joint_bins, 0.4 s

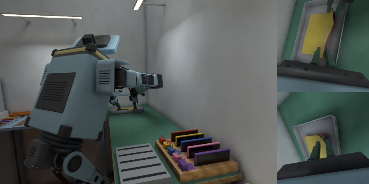R joints 110 16 -99 84 -114 59 -57, 607 0 856, 39 23 -89, -65 -62 -45, 18. L joints 94 36 -87 120 34 -84 33, 511 108 858, 59 -5 -81, -65 -62 -44, 18. Torso joints 411. Base. Camera -564 -755 1176, 85 51 -13, 52 -86 -3

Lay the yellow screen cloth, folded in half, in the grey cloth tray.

141 134 135 138 153 150 118 56 136 124 144 137 158 112 130 56 128 128 128 128
